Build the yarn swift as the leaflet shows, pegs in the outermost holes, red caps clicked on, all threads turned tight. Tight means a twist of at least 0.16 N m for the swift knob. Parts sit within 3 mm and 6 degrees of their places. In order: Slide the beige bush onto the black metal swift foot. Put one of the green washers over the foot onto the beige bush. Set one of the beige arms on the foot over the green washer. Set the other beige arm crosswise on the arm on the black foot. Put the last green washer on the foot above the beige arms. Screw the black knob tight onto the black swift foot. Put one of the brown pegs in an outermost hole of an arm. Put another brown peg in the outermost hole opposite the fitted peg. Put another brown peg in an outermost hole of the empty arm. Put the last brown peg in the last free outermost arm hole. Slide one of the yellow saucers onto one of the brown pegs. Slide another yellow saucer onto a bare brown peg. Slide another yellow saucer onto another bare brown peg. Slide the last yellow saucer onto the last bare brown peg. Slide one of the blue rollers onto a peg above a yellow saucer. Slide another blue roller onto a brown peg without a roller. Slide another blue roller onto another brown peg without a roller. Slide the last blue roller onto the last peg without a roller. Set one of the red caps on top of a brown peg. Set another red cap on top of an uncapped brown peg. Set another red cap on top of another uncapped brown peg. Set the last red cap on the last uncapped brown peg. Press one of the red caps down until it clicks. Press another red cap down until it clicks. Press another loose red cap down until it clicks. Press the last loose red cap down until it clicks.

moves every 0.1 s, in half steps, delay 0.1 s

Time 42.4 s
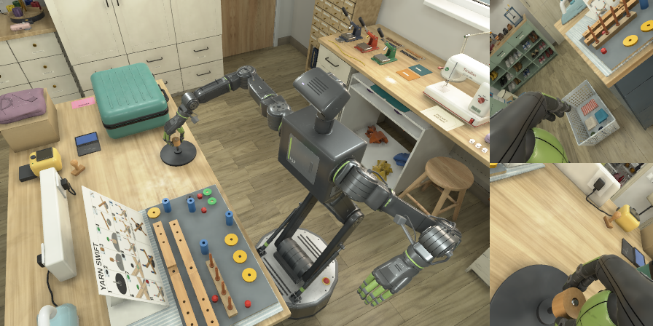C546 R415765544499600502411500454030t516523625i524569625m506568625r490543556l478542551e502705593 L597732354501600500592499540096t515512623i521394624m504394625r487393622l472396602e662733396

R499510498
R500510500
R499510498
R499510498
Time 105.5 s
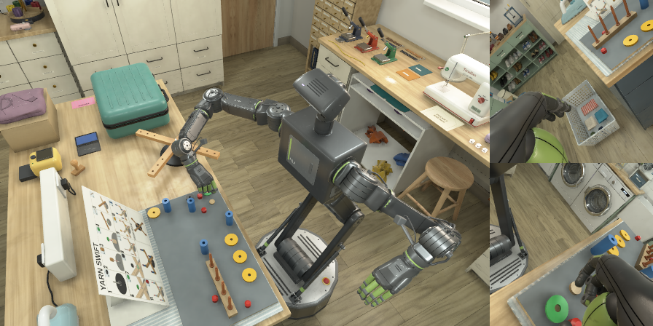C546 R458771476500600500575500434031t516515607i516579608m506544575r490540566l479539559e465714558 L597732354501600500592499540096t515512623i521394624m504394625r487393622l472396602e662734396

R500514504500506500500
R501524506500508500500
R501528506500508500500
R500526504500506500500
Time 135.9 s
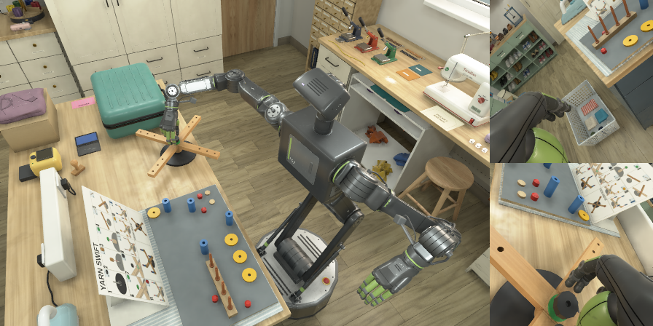C546 R415759544500600500483500402050t515514624i524579625m506580625r490540566l479539560e488706585 L597732354501600500592499540096t515512623i521394624m504394625r487393622l472396602e662734396

R498498485
R501500486
R510500482
R519500477
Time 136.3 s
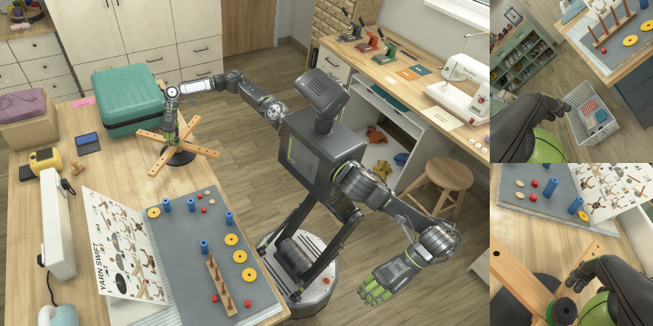C546 R415759541500600500483500402051t515513624i524579625m506580625r490540566l479539560e488706585 L597732354501600500592499540096t515512623i521394624m504394625r487393622l472396602e662734396

R519498470t502503500
R512498465t503506500
R499500463t502509500
R486500466t500511500
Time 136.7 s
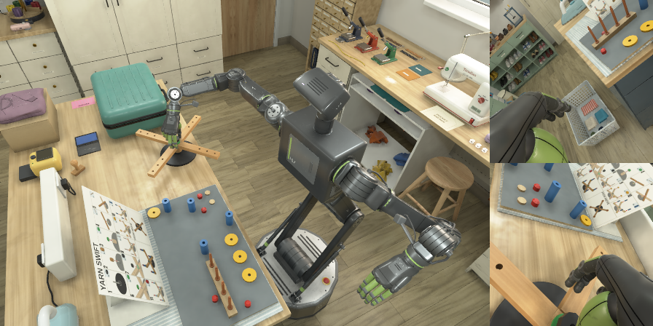C546 R419759536500600500483500402057t517507624i524579625m506580625r490540566l479539560e489705585 L597732355501600500592499540096t515512623i521394624m504394625r487393622l472396602e662734396

R473498474t497512499
R465500484t494510499
R463502501t491505499
R467502515t492500500
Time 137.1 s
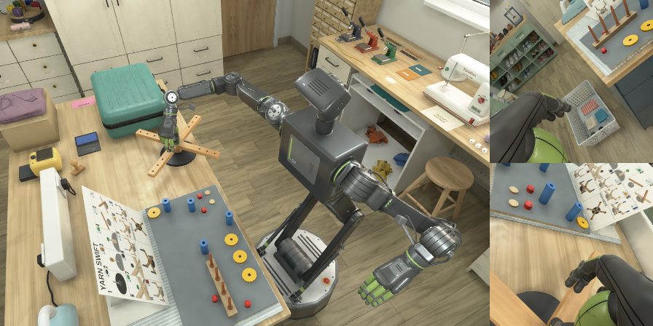C546 R415758531500600500482500402044t520520624i524579625m506580625r490540566l479539560e485708582 L598732354501600500592499540096t515512623i521394624m504394625r487393622l472396602e662734396

R476500526t493496500
R486500532t495493501
R501500532t498492501
R513500529t501491501
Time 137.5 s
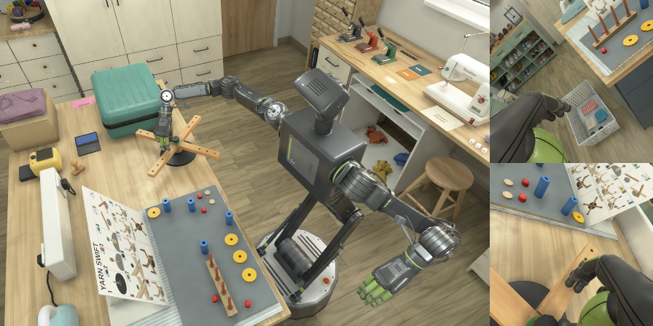C546 R410759536500600500483500401043t510521623i524579625m506580625r490540566l479539560e483710580 L597732354501600500592499540096t515512623i521394624m504394625r487393622l472396602e662734396

R523498523t503492501
R530496510t504494501
R532498499t506496501
R530498489t507499500
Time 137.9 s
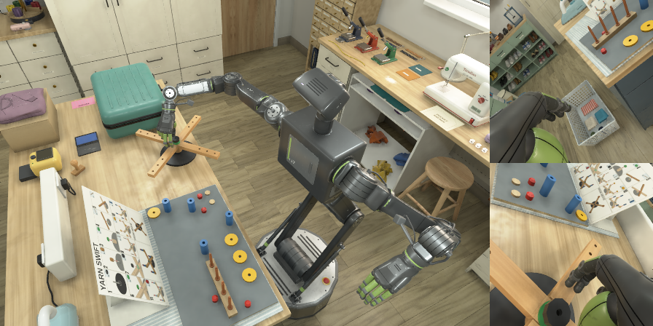C546 R414759540500600500483500401052t509512624i524579625m506580625r490540566l479539560e486707584 L597732354501600500592499540096t515512623i521394624m504394625r487393622l472396602e662734396

R523498477t506502500
R516498472t504504500
R515498479t502506500
R516498495t500506500
